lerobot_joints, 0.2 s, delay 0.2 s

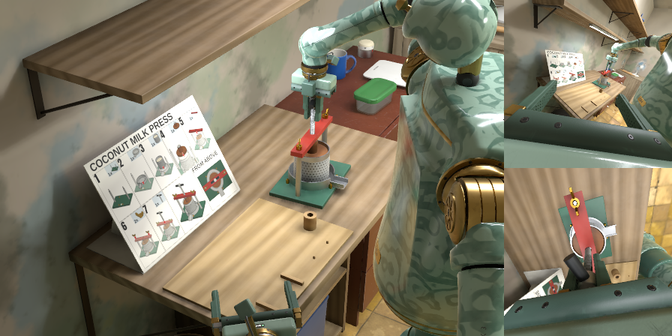R joints 47 102 -74 94 118 -73 -54, 257 -619 220, 0 1 -100, -91 42 0, 21. L joints 3 51 -3 107 -69 79 -98, 379 225 343, 16 -98 -7, -99 -16 5, 110. Torso joints 506. Base. Camera 322 1128 1175, 5 -84 -54, -100 -5 -2
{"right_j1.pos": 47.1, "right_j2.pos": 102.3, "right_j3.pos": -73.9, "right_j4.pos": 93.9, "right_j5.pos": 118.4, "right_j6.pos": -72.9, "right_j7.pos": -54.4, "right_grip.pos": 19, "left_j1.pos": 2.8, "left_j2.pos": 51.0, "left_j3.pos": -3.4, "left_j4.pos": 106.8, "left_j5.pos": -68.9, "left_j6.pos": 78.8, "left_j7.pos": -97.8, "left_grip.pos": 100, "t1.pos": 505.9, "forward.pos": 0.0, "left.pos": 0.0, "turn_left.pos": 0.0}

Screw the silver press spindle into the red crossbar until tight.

{"right_j1.pos": 42.0, "right_j2.pos": 102.5, "right_j3.pos": -70.3, "right_j4.pos": 93.5, "right_j5.pos": 119.4, "right_j6.pos": -71.1, "right_j7.pos": -12.4, "right_grip.pos": 56, "left_j1.pos": 2.8, "left_j2.pos": 50.9, "left_j3.pos": -3.5, "left_j4.pos": 106.8, "left_j5.pos": -68.9, "left_j6.pos": 78.7, "left_j7.pos": -97.8, "left_grip.pos": 100, "t1.pos": 505.8, "forward.pos": -0.1, "left.pos": 0.1, "turn_left.pos": 0.0}
